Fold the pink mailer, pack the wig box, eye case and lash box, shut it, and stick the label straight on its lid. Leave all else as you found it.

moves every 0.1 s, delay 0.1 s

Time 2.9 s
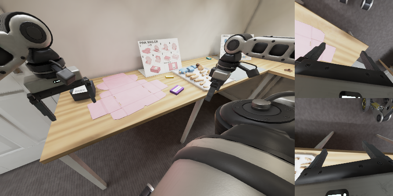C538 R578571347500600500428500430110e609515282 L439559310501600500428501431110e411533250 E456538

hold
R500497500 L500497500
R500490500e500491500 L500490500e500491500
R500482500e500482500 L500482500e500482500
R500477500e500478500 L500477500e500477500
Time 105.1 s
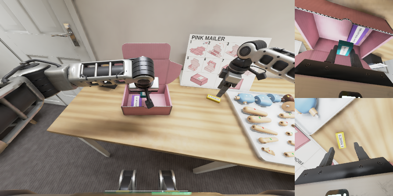C548 R596595345499600499450499413062e615540276 L497589337498587549400499498039e426544304 E500549

R499500501501500499500e500497501 L505543502
L501532501500501499514
L499517500500500500513
R500500500 L498506500500500500500
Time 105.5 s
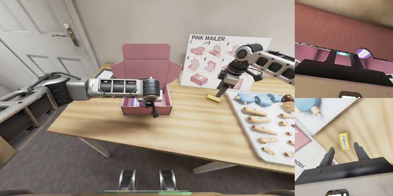C548 R597597347500600500450500413062e615539277 L502607339499587550400500498040e431552303 E500549

L500501500
hold
hold
hold
R500519499500503500500 L500478499
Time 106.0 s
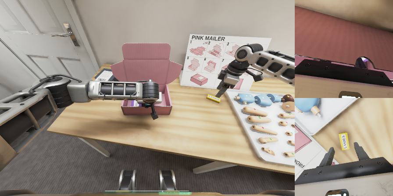C548 R597597347500600500450500413062e615539277 L501609339499587550400500498052e431553303 E500549

R499537499500505500500 L500456497
R499534499500504500500 L500448496
R500519500501502500460 L499450494e499474506
R500508500501500500460 L495452492499503501500e493474504
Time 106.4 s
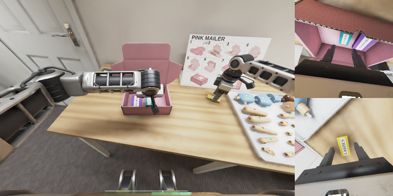C548 R597608346500600500446500416062e614544277 L501594338500587550400500499052e430547304 E500549

R500502499500500500464 L491458491498507502500e488478501
L493475494e490487500
Le497495500
L500500500500500500500
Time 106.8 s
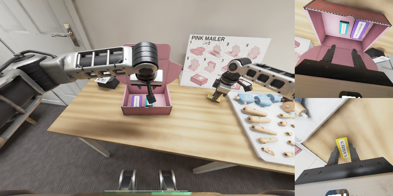C548 R597611346500600500446500416031e614544277 L499577334502587549400499505052e427538305 E500549

hold
hold
hold
R500476501500501500500 L484488498498512503500
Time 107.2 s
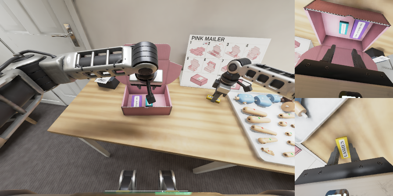C548 R597611346500600500446500416031e614545277 L499577334502587549400499505052e426538305 E500549

R499452501500503500500 L468477495495524505500
R495443499500506500500 L461472494494527505500
R488449497499508500500 L462473494494527505500
R472465496499512500500 L463473494494528505500
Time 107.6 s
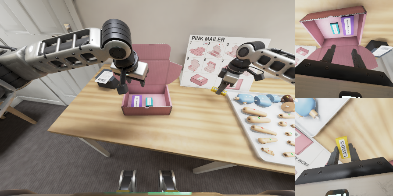C548 R596592346500600500440500420031e615539277 L486568332511591541407494537052e412533301 E500549

R455481494500517500500e494493510 L462474494495528506500
R447491493500519500500 L465477498495528506500
R445496492500519501500 L469480504494528506500
R445499493500520501500 L475487515494528506500
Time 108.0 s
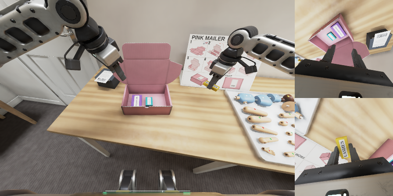C548 R576583344500600501422501437031e613535280 L470556331518594527432492573052e398528292 E500549

R445500493499520500500 L480493525494528506500
R445500494499519500500 L486499534494528506500
R445501494500519500500 L490503540495528506500
R445501494500520501500 L491505542495527506500e530491519
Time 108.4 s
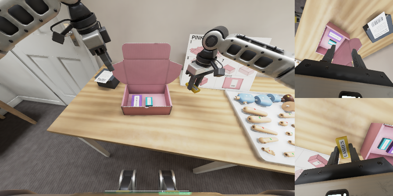C548 R552583340501600500407501462031e604538289 L462553343518598511469496595052e399526293 E500549

R445501494500520501500e468502522 L491505540496525506500
R445503495500519500500e465501521 L495502525498516504500
R447508497500517500500e463504519 L498501509
R455522500500511501500e466511514 L499501502501501501500
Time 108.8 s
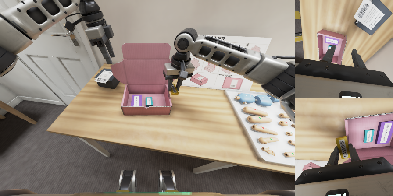C548 R528584338501600500400501490031e590539299 L459555356514599500498500600052e411523300 E500549

R465536504500505501500
R480548504
R492550502
R499538500
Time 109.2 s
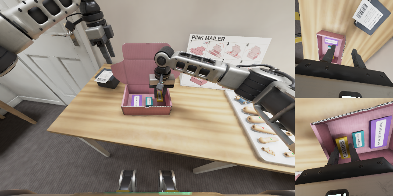C548 R515601339500600499400500498031e577546303 L459555356514599500498500600052e412523300 E500549

R501523500501500500515
R501510500501500500513
hold
hold
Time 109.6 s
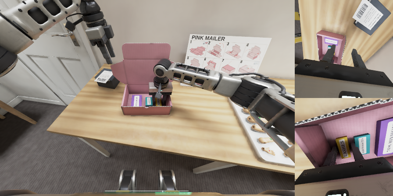C548 R515609339500600500400500498044e576552301 L459555356514599501498500600052e412523300 E500549

hold
hold
R500479499
R500458498e504479505
R500449497e505474505
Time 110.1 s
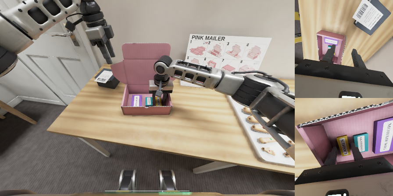C548 R515603339500600500400500498044e577550301 L459555356514599501498500600052e411523300 E500549

R501450495500500500507
R502451493500497500500
R505453491500493500500
R510460494500484501500
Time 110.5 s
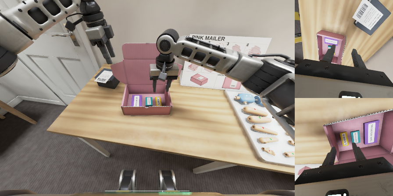C548 R516581336500600501400500494051e579540303 L459555356514599501498500600052e412523300 E500549

R515468499501476501500e515478496
R518472501502472502500e518476494
R518473501502471502500e518481493
R518473501501472502500e516485492
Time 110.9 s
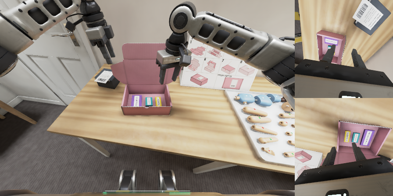C548 R522567335496600503409498459051e585531302 L459555356514599501498500600052e412523300 E500549

R517474502501472502500e514480492 L500500500
R516477505502472502500e511482493
R515480509502472502500
R513486515502472502500
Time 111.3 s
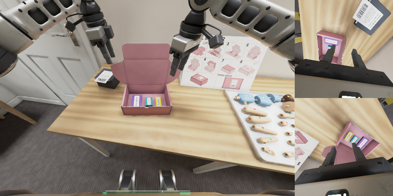C548 R529556337492600503434497425051e591523298 L459555356514599501498500600052e411523300 E500549

R511492521502472501500
R509499527502471501500
R507503531502471502500
R507505533503472502500
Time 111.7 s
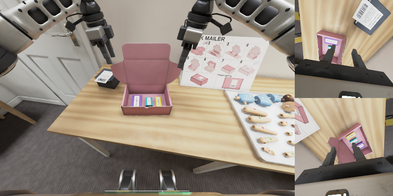C548 R534553347489599501471498404051e590522299 L459555356514599501498500600052e412523300 E500549

R506505531503474502500
R503504520502483501500
R501502507
hold
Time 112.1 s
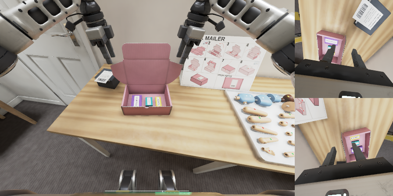C548 R536555357486599500502500400051e584523302 L459555356514599501498500600052e412523300 E500549

hold
R500517501 L500518500
R500532501e505514499 L500533500
R500527501499500500500e503511499 L499527501
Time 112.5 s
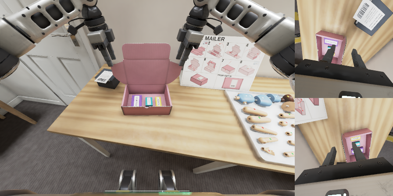C548 R536560358486599500502500400051e585524302 L459560356514599501498500600052e411524300 E500549

R500511500499500500460e502505498 L499510501500500500460
R500502499500500500460e501499500 L500502500500500500460
R500500500500500500460e501499499 L501500500500500500469
hold
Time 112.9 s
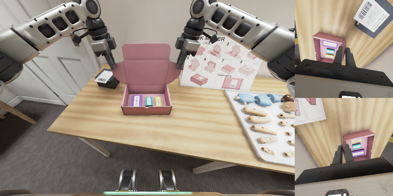C548 R536566358486599500502500400011e586528301 L459566356513599500498500600011e410529300 E500549

R501501500500500500500
L500501500
hold
hold
R500501500500502500500 L500501499500498500500
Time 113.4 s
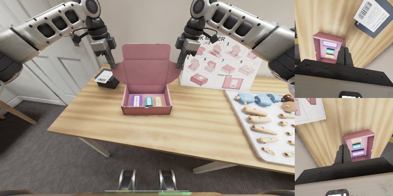C548 R536565358486599500502500400002e586527301 L459565356514599501498500600002e410528300 E500549

R500501496500512500500 L501501496500488500500
R500501492500523500500 L502501493500477500500
R499501490500528500500 L503501491500472499500
R497501491499529500500 L505501491500471499500
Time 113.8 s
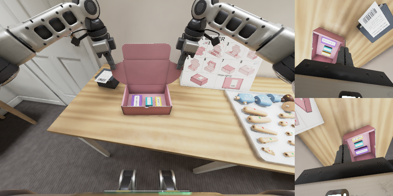C548 R536565355486599504479501402002e588528300 L459565354513599504476500597002e408528299 E500549

R496501492499530500500 L506501492500471500500
R495501492499530500500 L507501493500471499500
R494501493500530500500e503497498 L509501494500471499500
R492501493500530500500 L510501495500470500500e502498501
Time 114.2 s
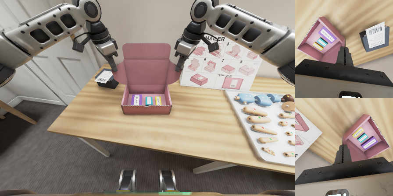C548 R534565351489599509439500421002e591528299 L462565350511599509437500578002e406529298 E500549

R491501494499529500500 L510501495500471500500e503497502
R490501495499529500500 L511501496500471500500e505498503
R490501496500530500500 L512502497501471499500e507499504
R489502496502530500500 L512502497503471499500
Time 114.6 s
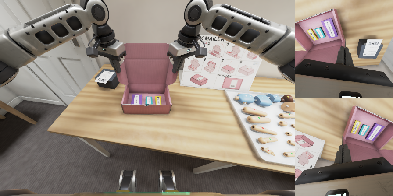C548 R530565349494599513411500455002e590527299 L466565348506599512410500543002e408529299 E500549

R489503494505528501500 L512503495506472499500
R490505492508525502500 L511505494509475498500
R493507489512520503500 L509508490513481498500
R495510487516514503500 L506511488517487498500
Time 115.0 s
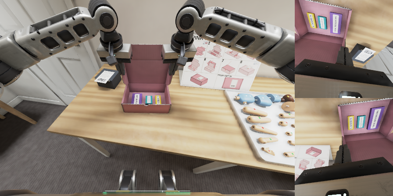C548 R526566346499597525400501493002e589527300 L471566345501597524400499505002e409529299 E500549

R498515485521507501500 L503515486522493499500
R500519483525502500500 L501519484525498500500
R501523483526501501500 L500522483527500500500
R501526484527501501500 L500525485528500500500e492520492
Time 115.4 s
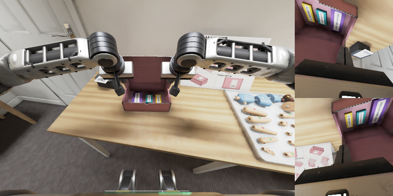C548 R525573339501582557400500502002e595532296 L473573339499582557400501496002e403534296 E500549

R501527487527500500500 L500526489528500501500
R501525490524500500500e498528496 L501523492525500500500
R500516494514500501500e498516498 L501514495515500500500
hold
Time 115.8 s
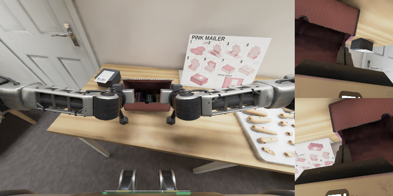C548 R526583334501554584400498502002e597543294 L473584333500555584400503498002e401544293 E500549

L500499501501500500500
hold
hold
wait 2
L500499502
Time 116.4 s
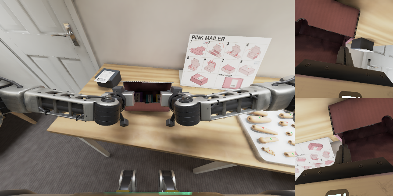C548 R526583334501553585400497502002e596544294 L473584333500553585400503498002e401546292 E500549

hold
hold
hold
L500500501500499500514
L500500501500499500513
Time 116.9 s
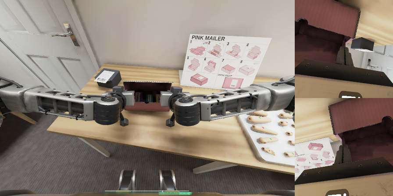C548 R526583334501553585400498502002e596544294 L473583334500553585400503498002e401546292 E500549

hold
hold
L500499492497500500500
L500496479490500500500
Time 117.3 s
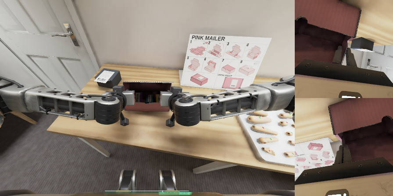C548 R525583334501553585400498502002e596544294 L473583334499554584400503497015e402546292 E500549

L491496478485502496500
L476499490483504487500
L470499499483505481500
L477495500482505478500
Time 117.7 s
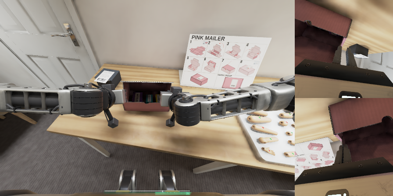C548 R525583334500553585400498502002e596544294 L466582327510570570401515500015e392543285 E500549

L486491501482505477500
L491490500482505477500
L495491499481506477535
L501491499481506477500
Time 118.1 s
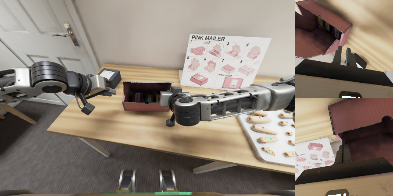C548 R525583334501553585400498502002e596544294 L460579327541578548412547499016e377536265 E500549

L504491498482505477500
L506491497482505477500
L507490497481506477500
L509490497481506476500e503506506
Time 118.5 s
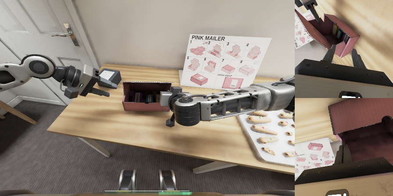C548 R525583334501553585400498502002e596544294 L462574326569568523433573488050e375535260 E500549

L509489497482506476500
L508488497482506477500
L507488497482506477500
L507488498482505477500
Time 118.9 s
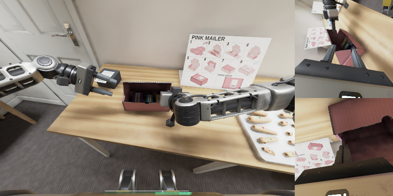C548 R525583334501553585400498502002e596544294 L465569325590543501459586470050e377539264 E500549

L507487499481505477500e511524510
L506487499482506477500e514532509
L505487499482506477500e516537506
L504487500482505478500e519539504
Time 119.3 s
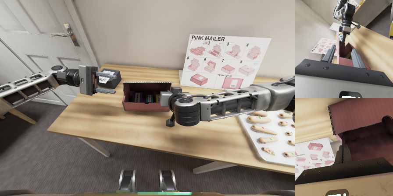C548 R525583334501553585400498502002e596544294 L468564325599507486486585449050e381550268 E500549

L512490500486504483500e521537503
L528496500493502492500e521530505
L530499500e518521506
L518499500500500500500e511512503
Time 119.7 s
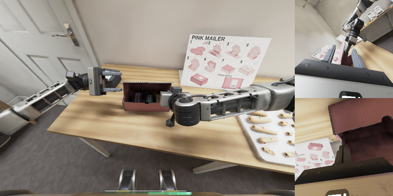C548 R525583334501553585400498502002e596544294 L476560325597485481500577436050e390565270 E500549

L507500500500500500460
L502501500500500500460
L500501500500500500460
L500500500500500500488
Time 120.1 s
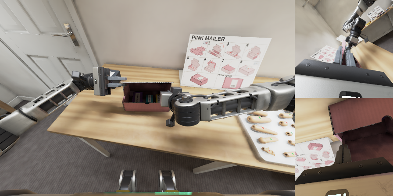C548 R525583334501553585400498502002e596544294 L479560325597484481500577436010e393569271 E500549

hold
hold
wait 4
L500501500
hold
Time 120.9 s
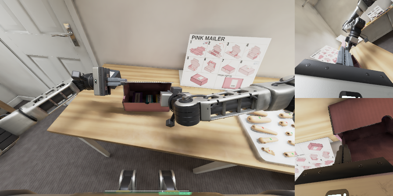C548 R525583334501553585400498502002e596544294 L479560325597485481499577436002e393568271 E500549

hold
hold
R500501500500500501514
R500501500500500501513
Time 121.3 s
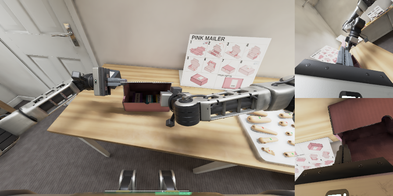C548 R525583334501553585400498502002e596544294 L479561325597485481500577436002e393569271 E500549

hold
R500500501
R500499494496500500500
R500496480490500500500
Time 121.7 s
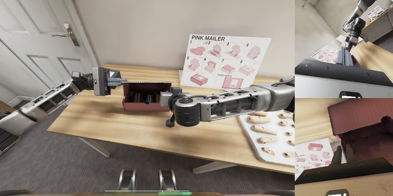C548 R525584334500553585400497502015e596544294 L478561325597485481500577436002e393569271 E500549

R512496480489500500500
R534501494493499500500
R547506510493499501500e548482459
R547510521490499501500
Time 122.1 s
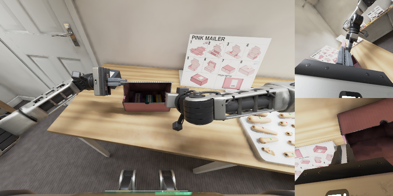C548 R532583328500563577400497502015e604542288 L479561325597485481500577436002e393569271 E500549

R534509531484498502500
R517504540477497504500
R504498544473497505500 L499506496504500500500
R499495542473497505500 L499517488512500500500e503514489
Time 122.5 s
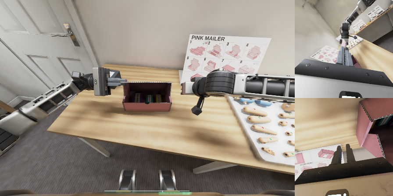C548 R547586341495580560400494500015e614534278 L478561325597485481500577436002e393569271 E500549

R498496539475497505500 L499527483518500500500e507522484
R493501535478497505500 L500530483520500499500e508521484
R488506532480497504500 L500530486519500499500e506515487
R483509528482497503500 L500528488517501500500e505511491
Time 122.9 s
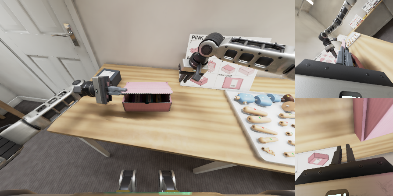C548 R545585358486596526401486499015e602530291 L478570319597489479500590456002e395575265 E500549

R479512523486498502500 L500525492514501500500e504508494
R476515520489499501500 L500521494512500500500
R472515516491499501500 L500517496510500500500
R461516509494500501500 L500510498506500500500
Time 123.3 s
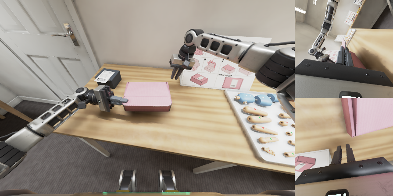C548 R536590369482598503402482499015e580533304 L478581315597495477500597478002e396579262 E500549

R452515503497500500540 L500499500499500500500
R448512500499500500540 L500483504489500500500
R447509497500501500540 L500470509482500500500
R447507496501501500540 L500463514477500500500
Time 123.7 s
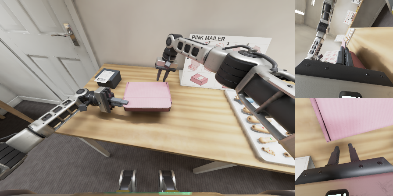C548 R516596371481598496402481499044e557537308 L479580315597494477500597476002e397579262 E500549

R453506494501500500540 L500461518475500500500e502494512
R470503489500500499540 L500462523474500500500e507497514
R486501487500500500523e512498502 L500467523476499499500e510500513
R497500492 L501481513486499499500e507502506
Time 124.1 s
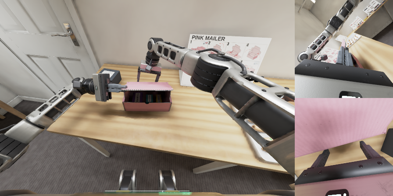C548 R497598367481598496402481500097e542538306 L479564322597487480499582443002e398576267 E500549

R500500497500500500500
L499500500
hold
R500500500 L500501501500500500500
